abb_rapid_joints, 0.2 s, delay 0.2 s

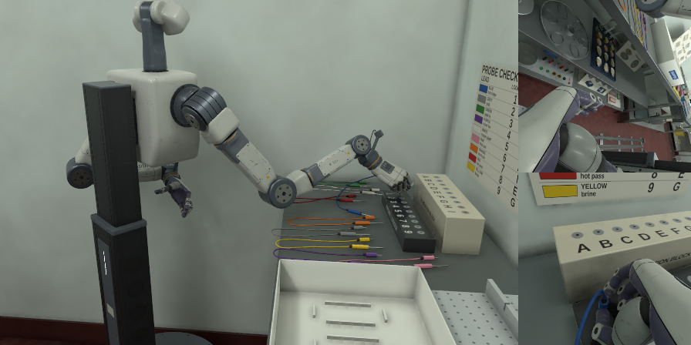R joints 33 16 11 77 -22 -73 82, 674 -511 60, 53 -2 -85, 3 -100 4, 2, tips 18 34 106, 20 57 108, 7 45 62, -10 43 55, -22 42 50. L joints -35 16 -11 125 79 -93 18, 98 27 15, -83 -56 -3, -51 73 46, 96, tips 15 12 123, 21 -106 124, 4 -106 125, -13 -107 122, -28 -104 102. Torso joints 770. Base. Camera -656 -1246 591, 64 70 -31, 74 -67 1
T_ROB_R: MoveAbsJ [32.7,16.4,10.8,77.5,-21.8,-73.1,81.9], vmax, fine, tool0;
T_ROB_R: g_MoveTo 1.9;
T_ROB_R: Set_thumb [17.6,33.9,106.4];
T_ROB_R: Set_index [20.1,56.8,108.4];
T_ROB_R: Set_middle [6.7,44.9,62.3];
T_ROB_R: Set_ring [-10.2,42.9,55.5];
T_ROB_R: Set_little [-21.8,41.8,50.5];
T_ROB_L: MoveAbsJ [-34.5,16.2,-11.5,124.8,78.7,-92.7,17.7], vmax, fine, tool0;
T_ROB_L: g_MoveTo 96.0;
T_ROB_L: Set_thumb [15.0,12.0,123.1];
T_ROB_L: Set_index [21.1,-105.6,124.2];
T_ROB_L: Set_middle [4.0,-106.2,125.3];
T_ROB_L: Set_ring [-12.6,-106.9,121.5];
T_ROB_L: Set_little [-28.2,-104.4,102.2];
Set_torso [769.9];
Set_base [0.0,0.0,0.0];

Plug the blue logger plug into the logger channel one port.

T_ROB_R: MoveAbsJ [32.5,16.2,10.9,76.6,-22.0,-72.3,82.3], vmax, fine, tool0;
T_ROB_R: g_MoveTo 0.2;
T_ROB_R: Set_thumb [20.8,46.9,98.9];
T_ROB_R: Set_index [21.4,43.3,100.3];
T_ROB_R: Set_middle [6.7,44.3,62.7];
T_ROB_R: Set_ring [-10.4,42.6,55.7];
T_ROB_R: Set_little [-21.1,40.9,51.0];
T_ROB_L: MoveAbsJ [-34.4,16.1,-11.5,124.8,78.7,-92.8,17.8], vmax, fine, tool0;
Set_base [-0.2,-0.2,0.0];
